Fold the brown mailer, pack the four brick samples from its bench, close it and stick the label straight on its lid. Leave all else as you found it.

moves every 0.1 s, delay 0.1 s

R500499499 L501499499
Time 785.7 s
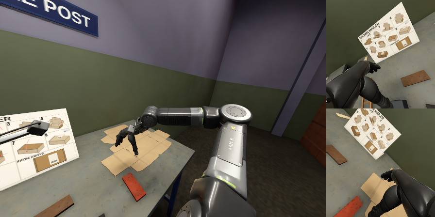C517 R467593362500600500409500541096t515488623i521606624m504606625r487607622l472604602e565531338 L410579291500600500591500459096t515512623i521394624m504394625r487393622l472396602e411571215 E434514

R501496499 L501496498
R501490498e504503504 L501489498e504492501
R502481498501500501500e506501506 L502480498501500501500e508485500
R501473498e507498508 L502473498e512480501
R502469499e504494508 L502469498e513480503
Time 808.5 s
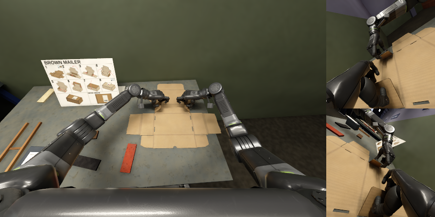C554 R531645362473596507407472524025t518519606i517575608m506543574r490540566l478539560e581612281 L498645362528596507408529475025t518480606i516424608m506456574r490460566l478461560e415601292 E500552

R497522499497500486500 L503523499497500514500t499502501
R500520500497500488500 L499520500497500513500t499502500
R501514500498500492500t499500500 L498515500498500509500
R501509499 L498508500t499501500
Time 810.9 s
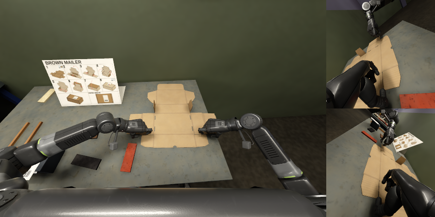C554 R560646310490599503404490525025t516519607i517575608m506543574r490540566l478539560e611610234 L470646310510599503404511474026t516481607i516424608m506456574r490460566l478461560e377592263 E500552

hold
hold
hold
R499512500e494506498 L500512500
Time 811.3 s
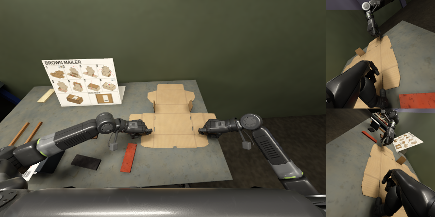C554 R560646310490599502404490525025t516519607i517575608m506543574r490540566l478539560e611610233 L470646309510599503404511474026t516481607i516424608m506456574r490460566l478461560e377592262 E500552

R499524500e490509496 L501524500500499500500
R499527500 L501527499
R500519501 L501519500
R500512501 L500512500
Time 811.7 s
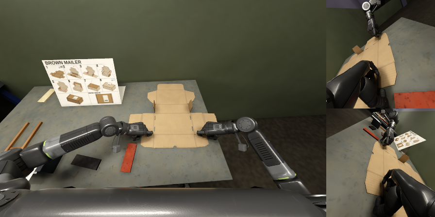C554 R560655310490599502404490525025t516519607i517575608m506543574r490540566l478539560e608613232 L470655309510599503404511473026t516481607i516424608m506456574r490460566l478461560e379595262 E500552

R498506500 L501507500
R495505500 L504505500
R491504501t501499501 L508505501
R489504501 L511505501
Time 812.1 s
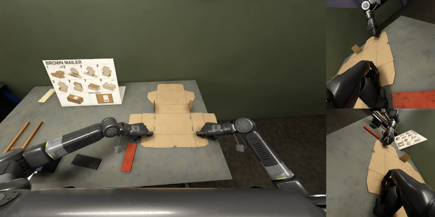C554 R559656310491600503404491525025t515519606i517575608m506543574r490540566l478539560e608614233 L472656310510599503404510473026t515481606i516424608m506456574r490460566l478461560e380596263 E500552

R489504501 L510505501t502500501
R492502500 L508502500
R494499499t502501500 L506500499
R494495499 L505496499
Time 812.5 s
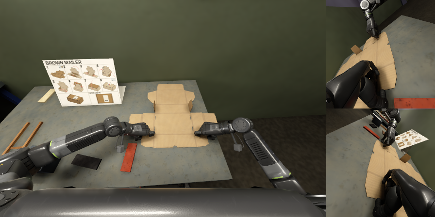C554 R557655310492600503404491525028t515516607i517575608m506543574r490540566l478539560e607614234 L473655310509600503404509473028t515484607i516424608m506456574r490460566l478461560e381597264 E500552

R494490499500500503500t502503499 L506491499500500497500t503497499
R492481499502500507500t502504498 L508481499502500493500
R490473499503500512500 L510472499503500488500t503495498
R485470498504500516500t502506497 L514469499504500484500t503494497
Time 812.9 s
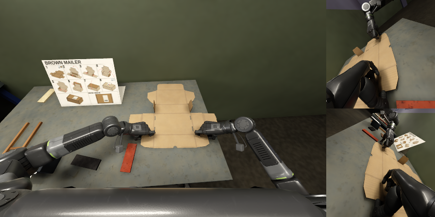C554 R556649310485599505404484524030t516514608i517575608m506543574r490540566l478539560e608613232 L474650310515599505405516474031t516486609i516424608m506456574r490460566l478461560e379595262 E500552

R481473498503500516500t502507497 L519472499504500484500t503492496
R477480499502500513500t502508497 L523478499503500487500
R473487499501500509500t503507497 L528485499501500491500t503493497
R467498500 L534497500500499495500t503496498
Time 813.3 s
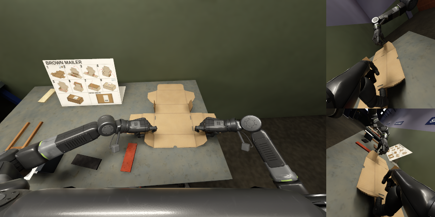C554 R550640310470595508408469523023t516521605i517575608m506543574r490540566l478539560e607614232 L480640310530595509408531475023t516479605i516424608m506456574r490460566l478461560e378594262 E500552

R461506500t503500500e480516503 L538506501t503500500
R461513500499500500500t502496502 L539514501499500501500t502503502
R465511501499500498500t501496502 L534511502499500503500t500503502
R475514500499500495500t500497502 L525513501499500505500t500503502
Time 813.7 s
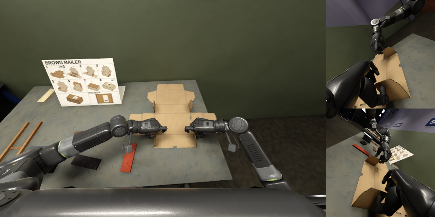C554 R535642309469595507408469523023t519521605i517575608m506543574r490540566l478539560e599620234 L496642309531595508409532475023t519478605i516424608m506456574r490460566l478461560e389605266 E500552

R483519499499500493500t500497502 L516519500499500507500t498503502
R492524500497500489500t498497502 L508523500497500511500t498503501
R497524500496500486500 L502524501496500514500t498502501
R501520501497500488500t498499501 L499520501497499512500t498502501
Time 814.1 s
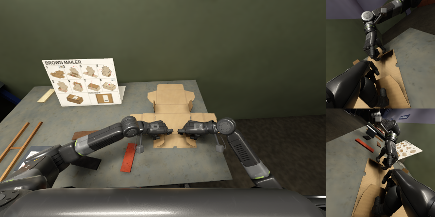C554 R531650310483598504405482524026t518518607i517575608m506543574r490540566l478539560e597621238 L499650310518598504405518474026t517481606i516424608m506456574r490460566l478461560e397609271 E500552

R501515501499501492500t498499500 L498515501498500508500
R501509500 L499509500499500504500
R500505500500500498500 L499506500
hold
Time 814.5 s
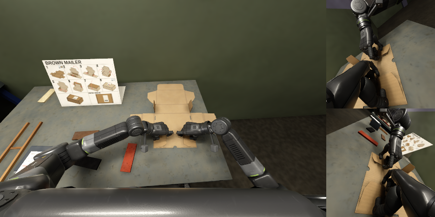C554 R531654310490599503404489525025t516519606i517575608m506543574r490540566l478539560e596622239 L499654310510599503404511473026t516481606i516424608m506456574r490460566l478461560e400610272 E500552

R502501501t500499501 L498502501t500501501
R507485502 L493485502
R513465503e511493507 L486466503
R521452506e516488512 L478452505
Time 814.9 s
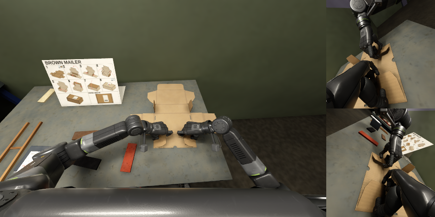C554 R534648310490600503404490525026t516518607i517575608m506543574r490540566l478539560e598620240 L496648310510599503404510473026t516482607i516424608m506456574r490460566l478461560e397608273 E500552

R529454508e519485513 L470454506
R538465511t501500500 L461465510t501500499
R545477515 L454478513
R550491517 L449491516
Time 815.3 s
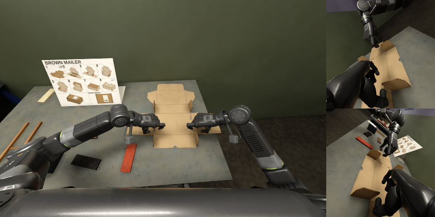C554 R547634314490599503404490525026t516518607i517575608m506543574r490540566l478539560e606614244 L483634313510599503404511473026t516482606i516424608m506456574r490460566l478461560e386597272 E500552

R552500518 L447499517
R551507520 L448506519
R549511523 L450511521
R544516528 L456518526
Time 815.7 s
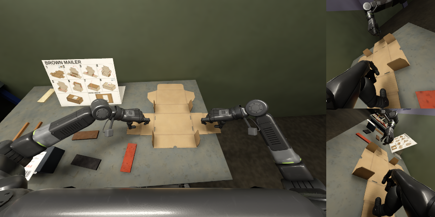C554 R567636321490599503404489525026t516518607i517575608m506543574r490540566l478539560e612608245 L463636321510599503404511473026t517482606i516424608m506456574r490460566l478461560e376588265 E500552

R537523532 L461523531
R532527535 L467528535
R528527534 L470528534
R518518523 L481518522
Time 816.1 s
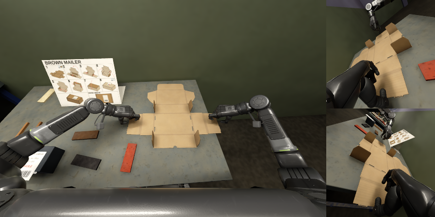C554 R580645334489599502404489525026t516518607i517575608m506543574r490540566l478539560e610607254 L449646333511599502404511473026t517482606i516424608m506456574r490460566l478461560e377590265 E500552

L492507509
hold
R500499498
L500499499
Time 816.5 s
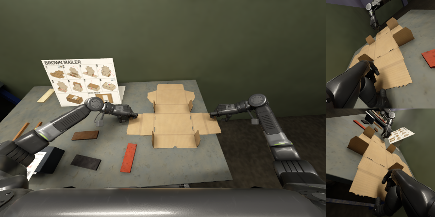C554 R582647336490599503404490524026t516518607i517575608m506543574r490540566l478539560e609607257 L447648335510599503404511473026t517482606i516424608m506456574r490460566l478461560e378591266 E500552

hold
R500501500 L500501500
R499511499 L500511498
R499521498 L501521496
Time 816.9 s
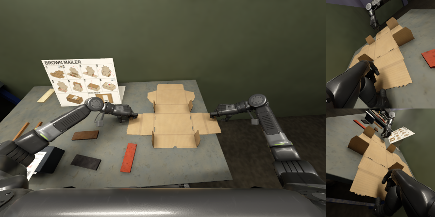C554 R583649336490599503404490525026t516518607i517575608m506543574r490540566l478539560e609608256 L447649335510599503404511473026t517482606i516424608m506456574r490460566l478461560e378591266 E500552

R498522498 L501523496
R499516499 L502516498
R499509499 L501509500
R498506499 L502506500t501500500
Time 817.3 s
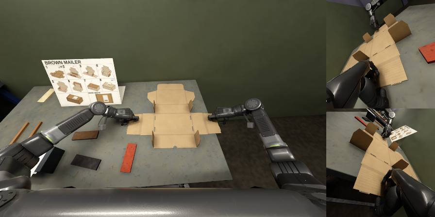C554 R582656336490599503404490525026t516518607i517575607m506543574r490540566l478539560e607610256 L448655335510599503404511473026t517482606i516424608m506456574r490460566l478461560e380594266 E500552

R496504499 L505506500
R493503500 L508506499
R491503500i499502501 L511506499t500499500
R491502500 L511506499
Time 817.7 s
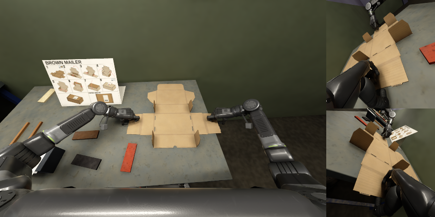C554 R580656336490599503404489525025t516518607i517573606m506543574r490540566l478539560e607610257 L449655335509600503404510473027t517482606i516424608m506456574r490460566l478461560e381594267 E500552

R493502500t500501499i499504502 L509506499
Ri499505503 L508506499t500498500
R496500500499499501500 L507504499500500497500t500497500
R496498500500499503500i499505503 L507502499500500496500
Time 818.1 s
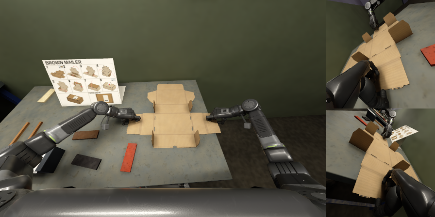C554 R579656336490599503404490524027t516517607i516574607m506543574r490540566l478539560e606610257 L450655335509600503404509473029t516484607i516424608m506456574r490460566l478461560e381594267 E500552

R496495500501500505500t501503499 L507499499501500494500t500496499
R496492501502500506500i499503501 L507495499502500492500t501495499
R495487500502500508500i500499499 L507490499503500490500t501494499
R494483500502500510500t502504498i501497499 L507484499503500488500
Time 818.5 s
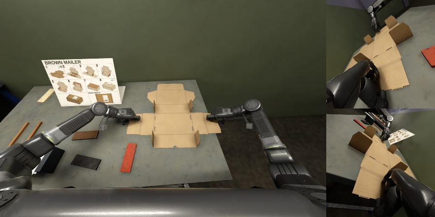C554 R579653336483598505404482524030t515516608i516578609m506543574r490540566l478539560e607610255 L450654334516599505405517473030t515485608i516424608m506456574r490460566l478461560e380595264 E500552

R491480499502500513500 L509479499503500486500t502492497
R489478499503500515500t502506497 L511476499504500485500
R486477499504500516500t503506497 L514475499504500484500t503490496
R485478498504500516500i500500499 L517476499504500484500t503490496e500505492
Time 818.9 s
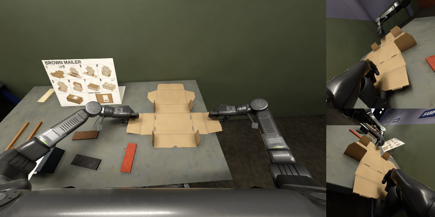C554 R577644336467594509409466523026t516518606i517575608m506543574r490540566l478539560e607611255 L452645335532594510409534475028t515484607i516424608m506456574r490460566l478461560e379595261 E500552

R483481499502500514500 L519480499503500485500t503491497
R485486500501500511500t504502499 L518485499502500489500
R489487501501500506500t501500500 L512488501t500501501
Rt499497501 L506492500t499505502
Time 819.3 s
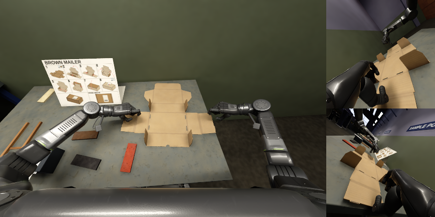C554 R571638336454588511415452522022t519522604i517575607m506543574r490540566l478539560e604613253 L458638335546588513415548476020t518475604i516424608m506456574r490460566l478461560e379597259 E500552

R505504499499500497500t498497502 L495505499499500502500t499506502
R517517500498500493500 L482517499498500506500t499504501
R524524501498500490500t499499501 L475525499497500509500
R523526501498500490500 L477526500497500510500
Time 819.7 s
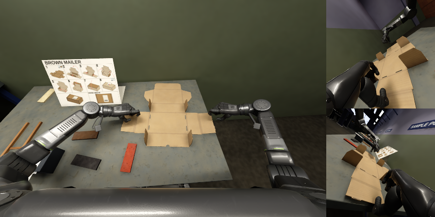C554 R575642336459590510412457522025t517519606i517575607m506543574r490540566l478539560e605612254 L455642335542590512413543475026t517481606i516424608m506456574r490460566l478461560e379596259 E500552

R517525500498500492500 L484525500498500509500
R509523500498500494500 L491523500499500507500
R503515500499500496500 L497515500
L499506500
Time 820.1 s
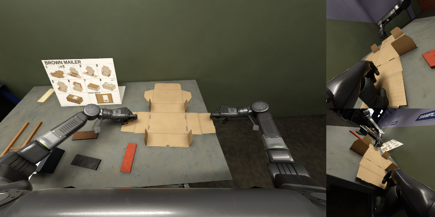C554 R581652336468594507408467523025t517519606i517575607m506543574r490540566l478539560e606611256 L449652334532594509409533475026t516481606i516424608m506456574r490460566l478461560e379597259 E500552

hold
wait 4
R500498500
hold
Lt501501501
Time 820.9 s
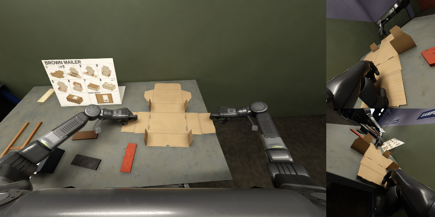C554 R581652336469595508408468523025t517519606i517575607m506543574r490540566l478539560e606611256 L449652334531595509409533475026t516481606i516424608m506456574r490460566l478461560e379597259 E500552

hold
Lt500501501
R499488500 L500494500
R499467500 L500483500t499501500
R498450499 L500474500
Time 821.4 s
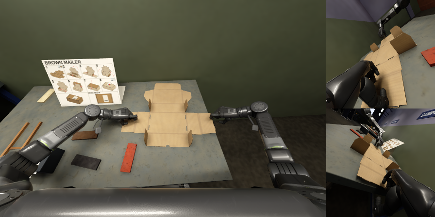C554 R581651336469595507408468523025t517519606i517575607m506543574r490540566l478539560e606611255 L449652334531595509409532474026t517482607i516424608m506456574r490460566l478461560e379597259 E500552

R494444499500500499500 L500470499t500500499e490484502
R482451498499501498500 L500470499
R464465497499502496500 L499470500
R450482496498502494500 L498471500499500501500
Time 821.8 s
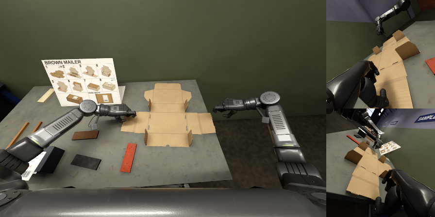C554 R577630336471595507408470524025t517519606i517575607m506543574r490540566l478539560e610607255 L449640334531595509409533474026t517482606i516424608m506456574r490460566l478461560e375590260 E500552

R442493496498502494500 L496471501499500502500
R441497496498503493500e483511509 L493474503498501504500
R441498495498503493500e480512512 L490479506498501506500
R441498496498503493500 L488487507498502509500
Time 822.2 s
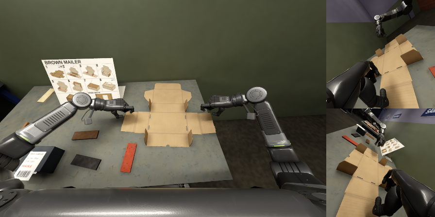C554 R555627334480598505406480528025t517519606i517575607m506543574r490540566l478539560e605611259 L447630335528596508408529475026t517482606i516424608m506456574r490460566l478461560e373585262 E500552

R442499496498503494500 L487495506497502510500
R441499496498503493500 L487503506497502510500
R441499495498503493500 L488511506498501509500
R441501495498503493500 L490519505498501507500
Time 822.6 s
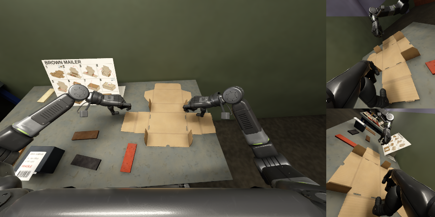C554 R533627333490599503406490532025t517519606i517575607m506543574r490540566l478539560e595614267 L441629338516599504404516476026t517482606i516424608m506456574r490460566l478461560e374583265 E500552

R442504495498503493500e460509523 L494525503499501504500
R451514496498502494500 L497527501
R464530497499502496500 L500528499500500501500
R480546498 L501528499
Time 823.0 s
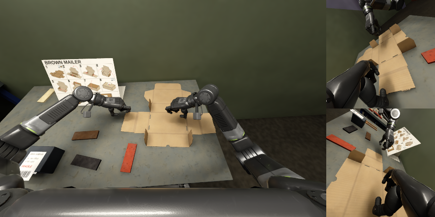C554 R513631331499600500407499536025t517519606i517575607m506543574r490540566l478539560e582618273 L439639339511599502403511477026t517482606i516424608m506456574r490460566l478461560e377587266 E500552

R493554498 L502528499
R500545498500500500500 L502521500
R502526498 L501512499
L500502500
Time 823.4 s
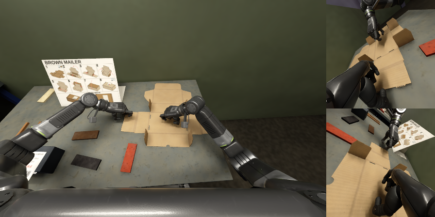C554 R509649331500600499407501536025t517519606i517575607m506543574r490540566l478539560e580621268 L439648339510599502403511476026t517482606i516424608m506456574r490460566l478461560e379591266 E500552

hold
R501499500
hold
hold
L502498499
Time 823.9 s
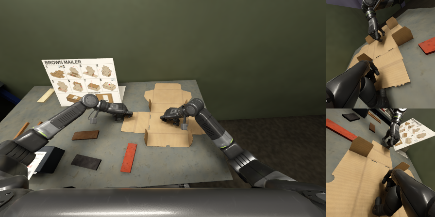C554 R509650331500600500407500536025t517519606i517575607m506543574r490540566l478539560e580621268 L439649339510599502403511476026t517482606i516424608m506456574r490460566l478461560e379591266 E500552

R502499500 L502497499
hold
hold
hold
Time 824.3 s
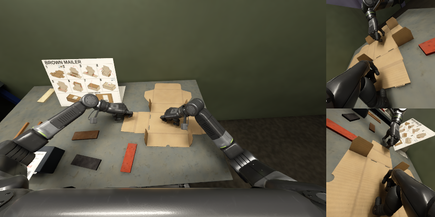C554 R510649331500600500407500536025t517519606i517575607m506543574r490540566l478539560e581621268 L439648339510599502403511476026t517482606i516424608m506456574r490460566l478461560e379590266 E500552

R501509499
R501518499
R501521499
R501516499 L501501500
R501512499 L501509500
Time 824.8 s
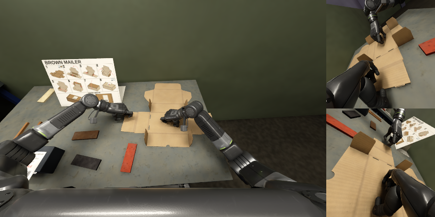C554 R509655331500600500407500536025t517519606i517575607m506543574r490540566l478539560e580622266 L439648339510599502403511476026t517482606i516424608m506456574r490460566l478461560e379590266 E500552

R501512499 L501518500
R501513499t499499501i499500502 L502520500
L502516501
L502510501
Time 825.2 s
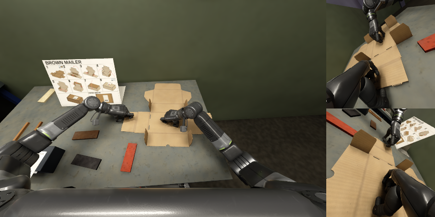C554 R509655332500600501407500537025t516519606i517575606m506543574r490540566l478539560e580622267 L439654339510599503403511476026t517482606i516424608m506456574r490460566l478461560e380593267 E500552

L502506501
Ri499501502 L505505501
L508505501t501500500i500500499
Rt499499501i499502503 L511505501e502501503
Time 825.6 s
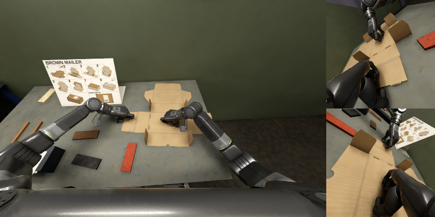C554 R509655332500600501407500537025t516519606i516575607m506543574r490540566l478539560e580622267 L440655340510599503403510476026t517482606i517425608m506456574r490460566l478461560e381594268 E500552

L511505500
Rt500498501 L509505500t501499500
L507504499
Ri499503503 L507503499500501498500t500498500i500500501
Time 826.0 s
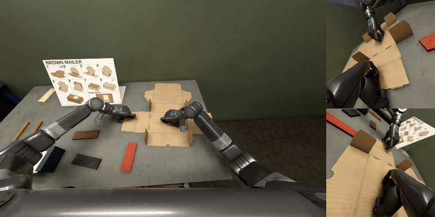C554 R509655332500600501407500537025t516518606i516574607m506543574r490540566l478539560e580622267 L442655340509600503403510476028t517483607i517425607m506456574r490460566l478461560e381593269 E500552

L506500499500501496500
Ri499504503 L506497500501500494500t500497500
L506493500501500492500
Ri499505503 L507489500502500491500t500496499
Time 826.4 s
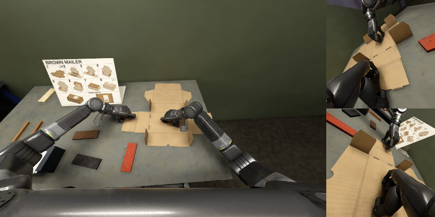C554 R509655332500600501407500537025t516518606i517574607m506543574r490540566l478539560e581622267 L443654339513599504404514476028t516484607i517425608m506456574r490460566l478461560e381594267 E500552

Rt500500501 L508484500502500490500t501495498
Ri499506503 L509480500502500487500t501494498
Rt499500501 L512478501503500485500t502493498
L514477500503500484500t502493498
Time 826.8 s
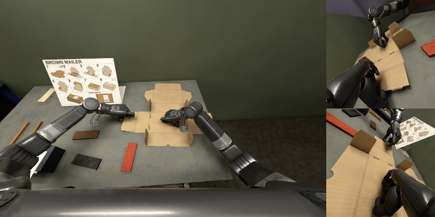C554 R510655332500600501407499537025t516519606i516574607m506543574r490540566l478539560e581622267 L444648339527596507407528477028t515484607i517425608m506456574r490460566l478461560e380594264 E500552

L515477500503500484500t502493498
Ri498506504 L517480500502501486500t502493498
L516485500502501490500
Ri498506504 L514489501501500494500
